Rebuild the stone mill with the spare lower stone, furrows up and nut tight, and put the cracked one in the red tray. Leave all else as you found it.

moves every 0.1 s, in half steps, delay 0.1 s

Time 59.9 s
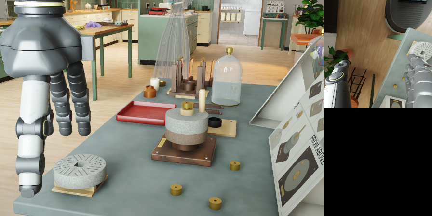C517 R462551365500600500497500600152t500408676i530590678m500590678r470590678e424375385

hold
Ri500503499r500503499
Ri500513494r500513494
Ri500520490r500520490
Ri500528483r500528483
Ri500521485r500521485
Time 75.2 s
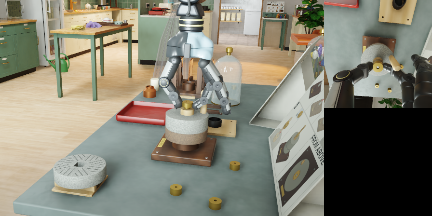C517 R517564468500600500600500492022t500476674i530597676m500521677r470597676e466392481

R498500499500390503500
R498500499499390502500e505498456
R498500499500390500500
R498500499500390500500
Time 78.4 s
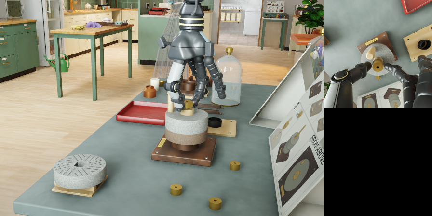C517 R517564468500600500575500566034t500470675i530612666m500528678r470612666e467390467

R498500499498610499500i500508493m500501500r500508493
R500500500500608500500t500499501i500503497r500503497
R500500500500608500500i500503497r500503497
R502500501500608500500i500503497r500503497
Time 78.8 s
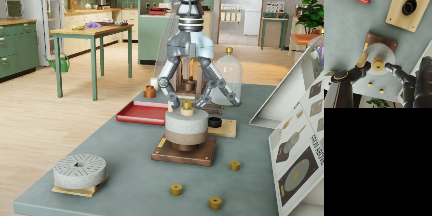C517 R517564468500600500600500492037t500469676i530619662m500529678r470619662e466391477

R501500506497610500500
R502500504497610500500i500503497r500503497
R502500504498610499500i500507494r500507494
R502500501500608500500
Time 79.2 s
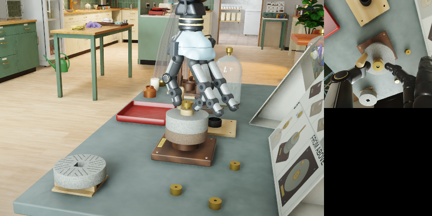C517 R517564468500600500565500424038t500468676i530617663m500529678r470617663e465393489

R502500501500606500500
R503500500497602500500r500503497e488526566
R503500500497600500500
R502500501498598499500r500501499
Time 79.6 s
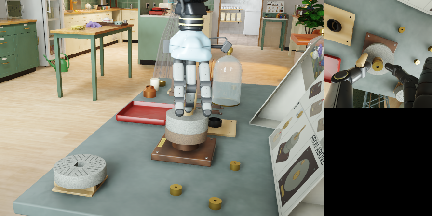C517 R517564468500600500495500400037t500468676i530624658m500529678r470623658e463397500

R504500498500598500500t500501499r500503497e489528552
R504500498500596500500
R503500500500594500500
R502498497500592500500t500499500
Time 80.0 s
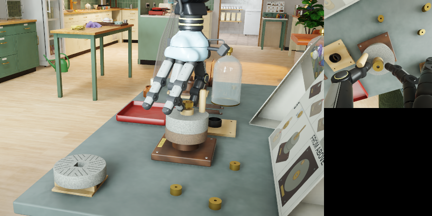C517 R517564469500600500432500427036t500470675i530624658m500529678r470622659e461403511

R501498496499592502500e488534546
R501500496499592502500e486542552
R501500498498584499500
R500500493500570500500
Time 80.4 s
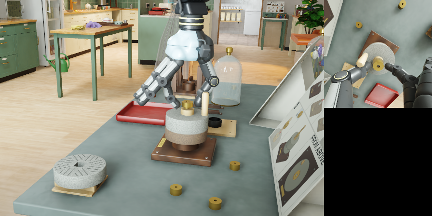C517 R517564469500600500401500484036t500469675i530624658m500529678r470622660e459409520

R499500492500546500500t500498500r500504496
R499500492500522500500t500498501
hold
R498500496
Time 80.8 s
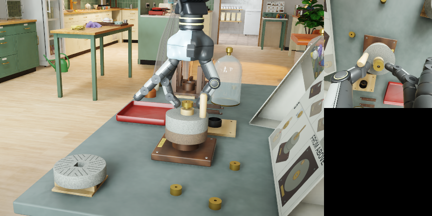C517 R517564469501600500401501512037t500468676i530624658m500529678r470622659e458412524

Rr500503497
R498502496t500504500m500497501
R498504496499496502500t500508500m500494501r500503497
R498504496500490503500t500511500m500490500
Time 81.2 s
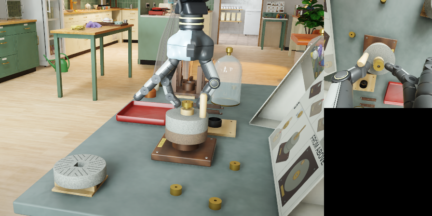C517 R518564469501600500401501512035t500469676i530624658m500528678r470621660e458412524

R495504496502486501500t500506500m500499500e503504500
R498502496500476500500t500506499m500500499
R498502496500462500500t500508497i500499501m500485495r500502498
R497502498500444500500t500517493i500496504m500469488r500499501e513466455
